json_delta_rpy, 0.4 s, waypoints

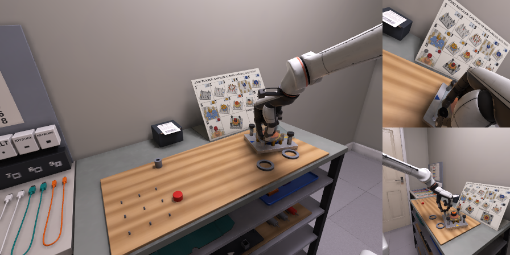R 551 -227 887, 1 1 -100, 87 -49 0, 10, tips 22 45 177, 22 88 178, 9 63 99, -14 58 88, -31 57 80. Base. Camera 187 414 1257, 71 -56 -42, -65 -76 -8

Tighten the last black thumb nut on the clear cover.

{"arm": {"position": {"x": -0.1, "y": 0.3, "z": -0.1}, "rotation": {"roll": 0.0, "pitch": 0.1, "yaw": 0.0}, "grip": 0.10, "thumb": {"thumb_x": -12.6, "thumb_y": -0.4, "thumb_z": -0.6}, "index": {"index_x": 11.6, "index_y": 1.0, "index_z": -0.9}, "middle": {"middle_x": 0.0, "middle_y": -0.1, "middle_z": -0.8}, "ring": {"ring_x": -0.1, "ring_y": 0.1, "ring_z": -0.3}, "little": {"little_x": 0.3, "little_y": 0.0, "little_z": 0.0}}, "base": {"forward": -0.1, "left": 0.0, "turn_left": 0.0}}
